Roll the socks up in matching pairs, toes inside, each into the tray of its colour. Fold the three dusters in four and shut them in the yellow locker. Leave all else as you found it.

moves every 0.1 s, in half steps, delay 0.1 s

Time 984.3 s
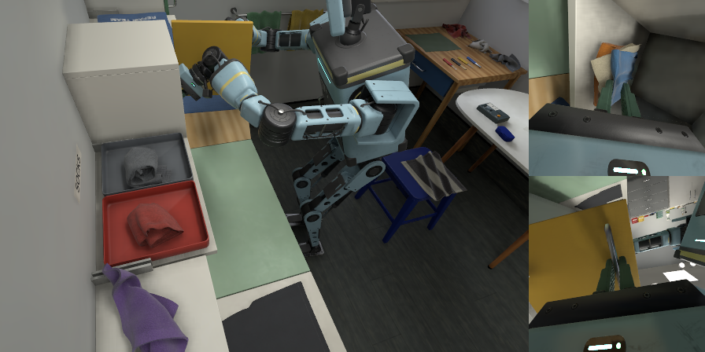C549 R491656516525518405597500526010e525679621 L434664465424558470446418481017e524643423

L509494502501502502500
L518490505501502502503
L525486507501502502500
L529482508501502504506
L529482508501504504500
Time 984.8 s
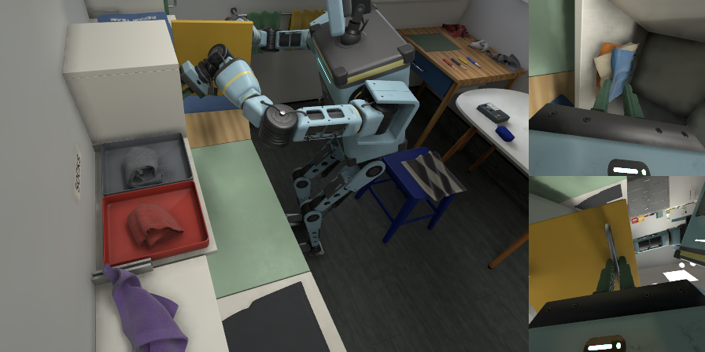C549 R491656516525518405597500525010e525679621 L438661466423556472447417481028e524643420

L527480507499506502506
L525476505499506502500
L526472505499506502506e508480485
L526468505499506502500
L524470503499504502500
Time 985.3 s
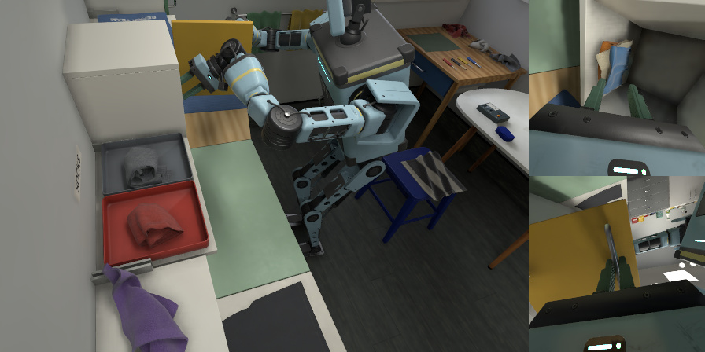C549 R491656516525518405597500525010e525679621 L446654468419554475449416485040e526640416

L515484502
L504494501500502500500
hold
hold
L526510484509496495505
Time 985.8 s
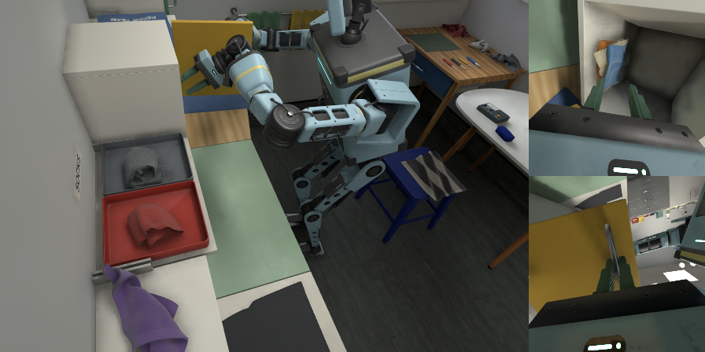C549 R491656516525518405597500525010e525679621 L449651468418553477449415486040e527638414

L557518466516494489510
L566520455519494488500
L564522454519494488505
L562526455519494486500
L559528451519492486503e539514442
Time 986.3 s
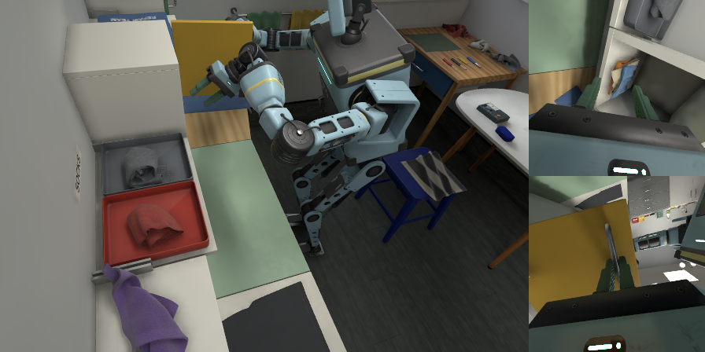C549 R491656516525518405597500525010e525679621 L464655459425563482443423471055e533642403

L557528448517492489500
L555528446516494489503
L554530444517494489500
L554534444517494489503
L556534442515494487500
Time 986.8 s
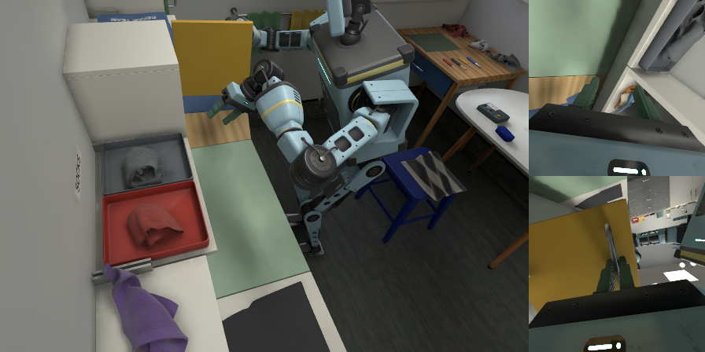C549 R491656516525518405597500525010e525679621 L480663445433573489438436455064e546647387

L553534440515496487503
L553538438516496489500
L554540436517494489503
L552540437517494489500
L552540435516494489503e608492462
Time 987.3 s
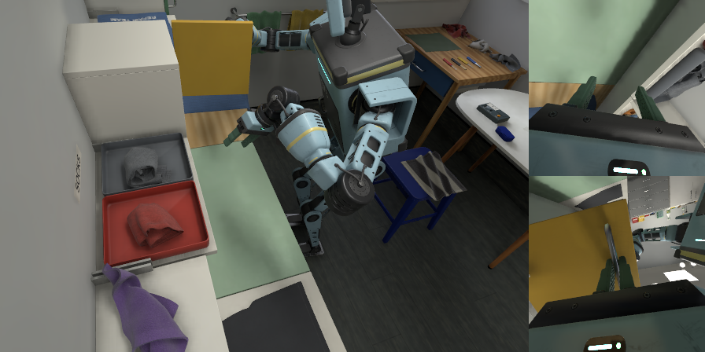C549 R491656516525518405597500525010e525679621 L495674428441581498434451443070e569652372

L551542433516494489500
L548544431516494489504
L547548428516496489500
L549548425517496489503
L546548424517494489500
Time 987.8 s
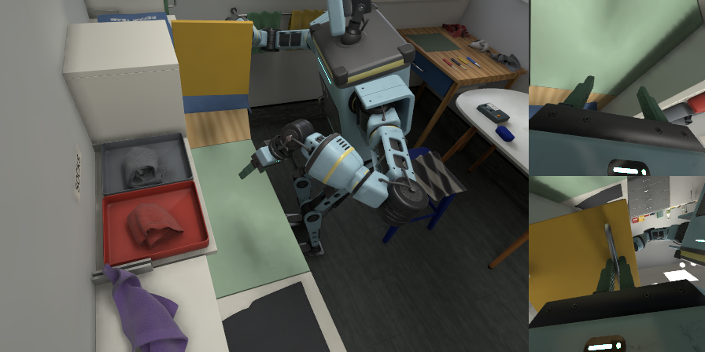C549 R491656516525518405597500525010e525679621 L510686409449586508433467434080e599648365

L541546427516494489500
L524530455
L508510483
L499500498500500500500
L498500501
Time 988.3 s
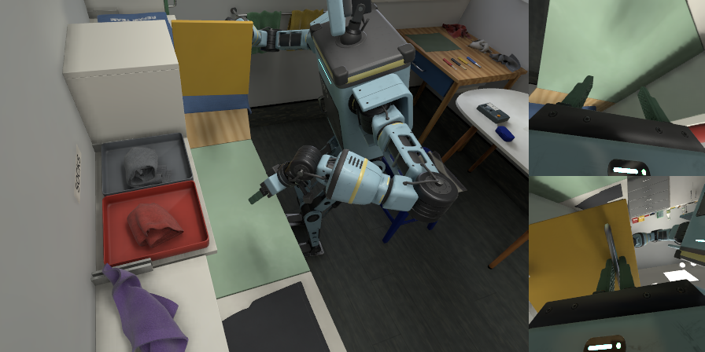C549 R491656516525518405597500525010e525679621 L517693397454588514433476429080e615643365

hold
R497498497
R499498490499504498500
R501498481499506498500
R502500472499510498500
R504500465499516498500
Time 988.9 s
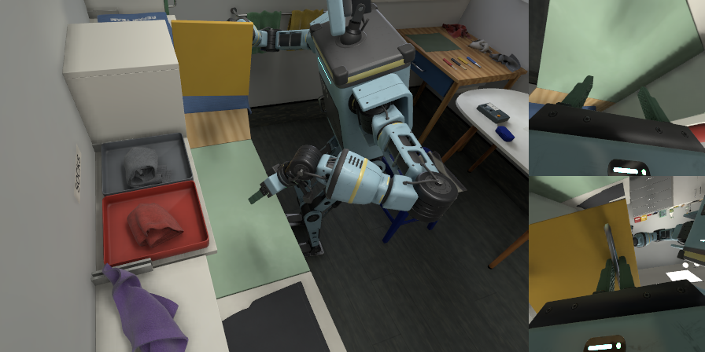C549 R492656514522518404598500522010e525679621 L517693397454587514434476429080e615643365

R503500455499520498500
R502500449498522499500
R500500444498526499500
R497502440499528498500
R494502439499528498500
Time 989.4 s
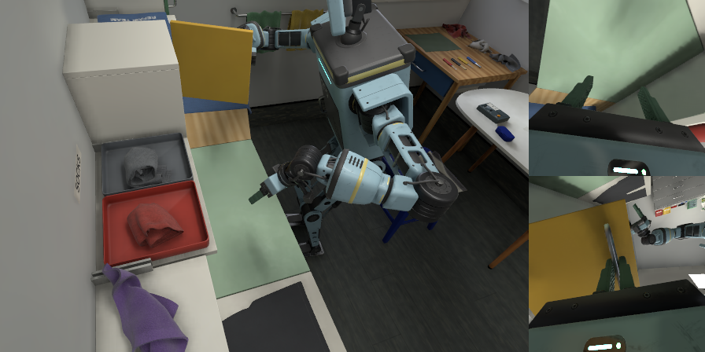C549 R494656500500518402600500500010e523677621 L517693397454587514434476429080e615643365

R493502440499526498500
R488502439500526500500
R486502439500526500500
R482502441500526500500
R479502442500526500500
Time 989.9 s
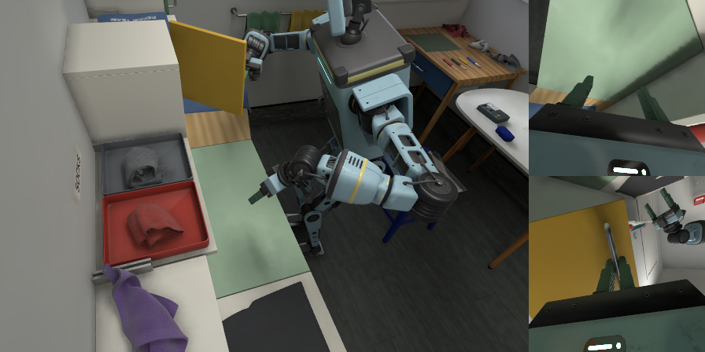C549 R492656486476518405597500475010e516677609 L517693397454588514434476429080e615643365

R475502443500528500500
R471504444500528500500
R467502445500526500500
R466502450500526500500
R463502453500526500500
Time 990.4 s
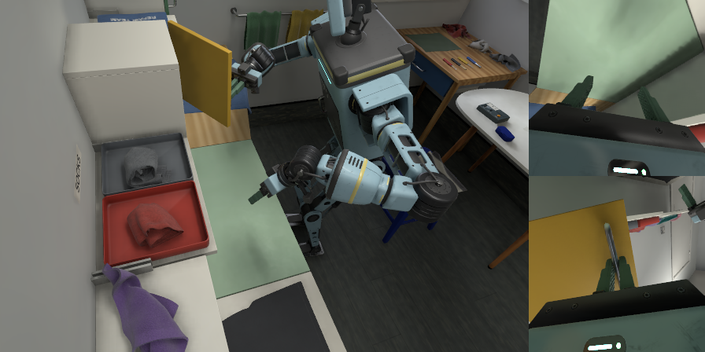C549 R484656469448517416585500448010e512687584 L517693397454588514434476429080e615643365

R462502455500524500500
R461502461500522500500
R463502465500522500500
R464502471500520500500
R467502474500516500500
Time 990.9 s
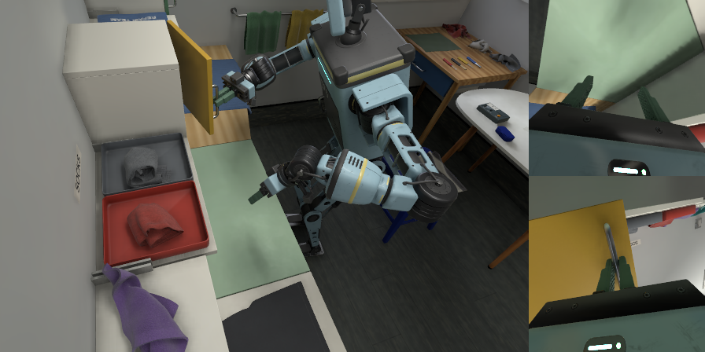C549 R475656459431517429572500430010e513688563 L517693397454588514434476429080e615643365

R471502479500514500500
R474502483500514500500
R476502484500512500500
R480502487500508500500
R485502490499506498500
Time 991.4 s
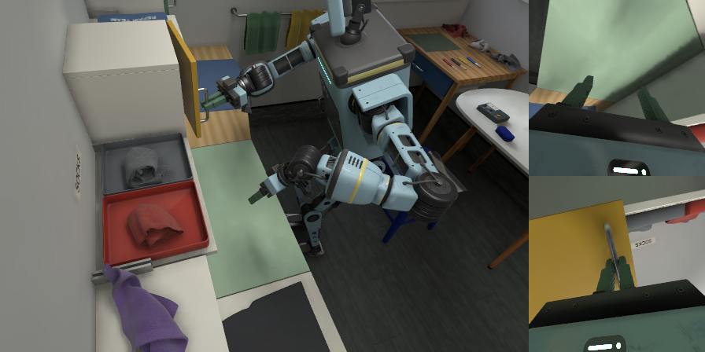C549 R467656453421517442559500419010e514687552 L517693397454588514434476429080e615643365

R485502492499506498500
R488502493499504498500
R490502495500504500500
R493502496
R494502495500502500500
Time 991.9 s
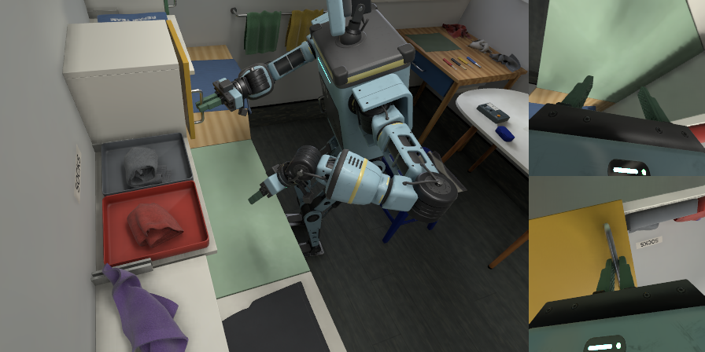C549 R464656451417517446554500416010e515685548 L517693397454588514434476429080e615643365

hold
hold
hold
hold
R501500502500500500500
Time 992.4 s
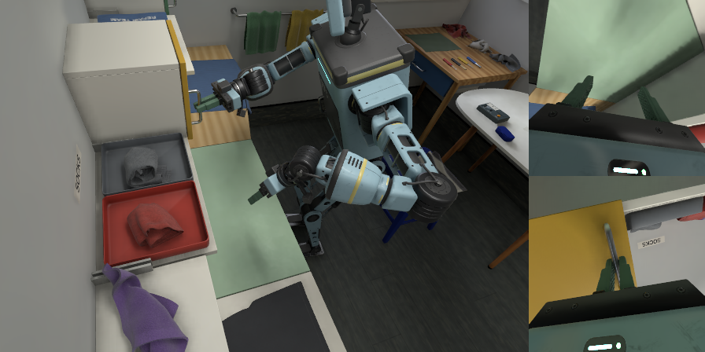C549 R462656450416517448553500415010e515685546 L517693397454588514434477429080e615643365

hold
hold
R502500501
R500500500
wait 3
R501500502500500500510
R502500501
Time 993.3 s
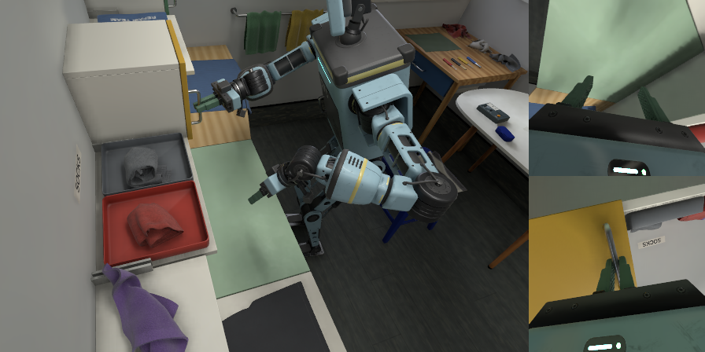C549 R462656450416517448553500415010e515685546 L517693397454588514434476429080e615643365

R504502501500498500500
R504502501499496498500
hold
R500500500500500500492
hold
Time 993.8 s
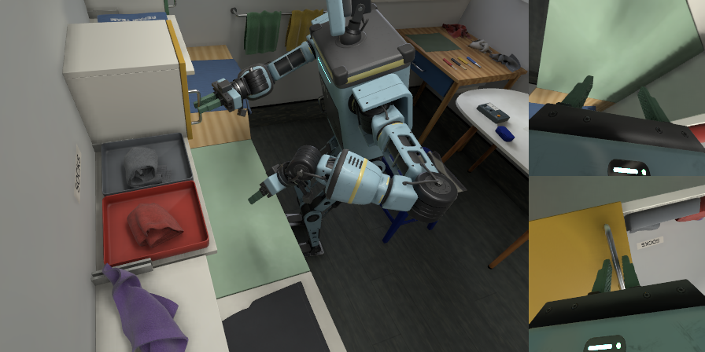C549 R463656450417518447554499416020e515685547 L517693397454588514434476429080e615643365

hold
R500500500500500500511
hold
hold
hold
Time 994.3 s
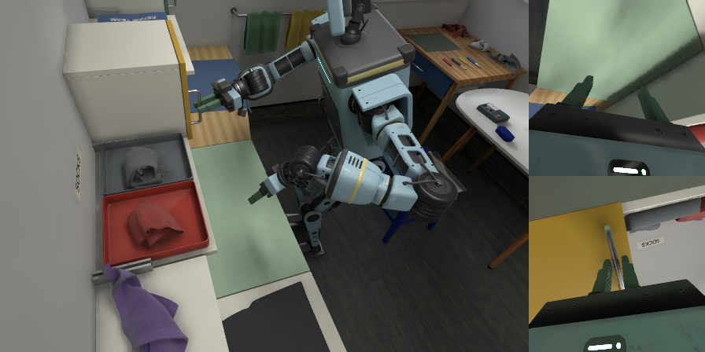C549 R463656450417517447554499416019e515685547 L517693397454588514434476429080e615643365

R500500500500500500511
hold
R500500500500500500511
hold
hold
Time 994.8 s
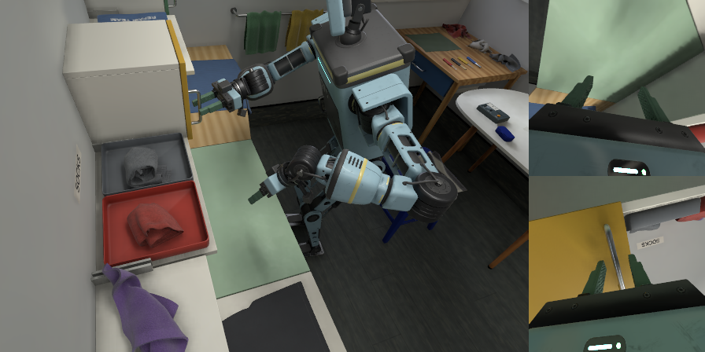C549 R463656450417517447554499416045e515685547 L517693397454588514434476429080e615643365

R505498503
R512498507500500500504
R521496515
R531494520
R538492522
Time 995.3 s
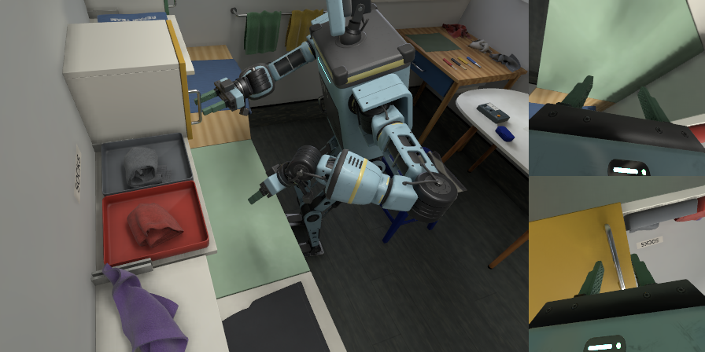C549 R465656452417518447554499416049e515686548 L517693397454588514434477429080e615643365

R540492524500500500511
R540494524
R538494522500500500510e500506513
R536494523
R538492522500500500510
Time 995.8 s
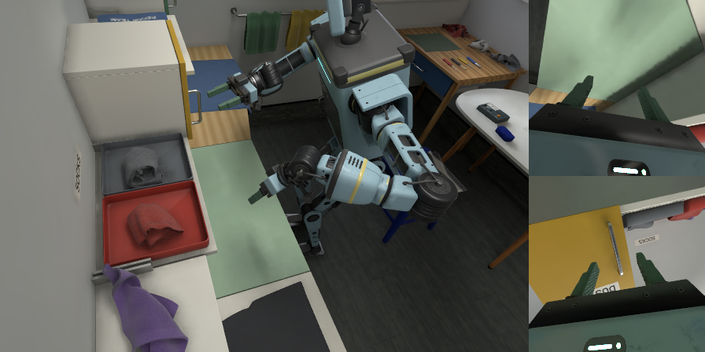C549 R476654458417517447554499416070e516689551 L517693397454588514434477429080e615643365

R538492522
R538492524
R528496519
R511498507
hold
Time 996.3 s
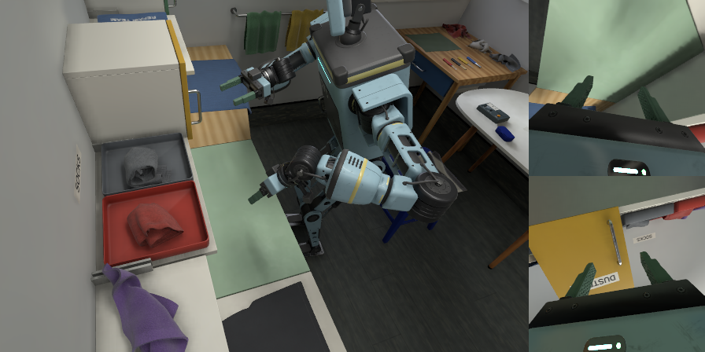C549 R486652465417517447554499416080e517692553 L517693397454588514434476429080e615643365

hold
hold
hold
hold
hold
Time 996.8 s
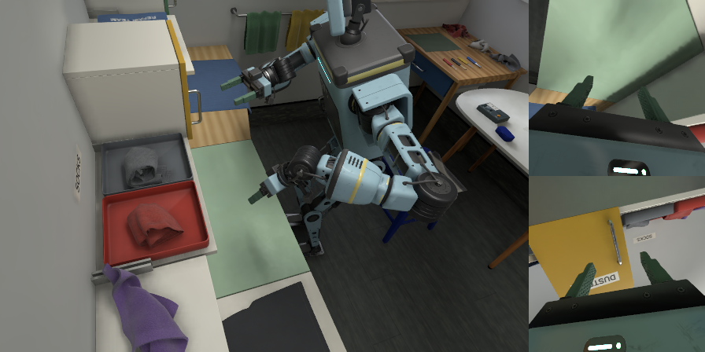C549 R486652465417517447554499416080e517692552 L517693397454588514434476429080e615643365

hold
hold
hold
hold
hold
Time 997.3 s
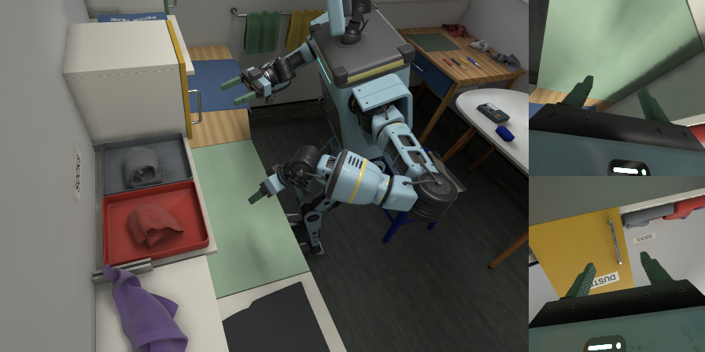C549 R486652465417517447554499416080e517692552 L517693397454588514434476429080e615643365

done
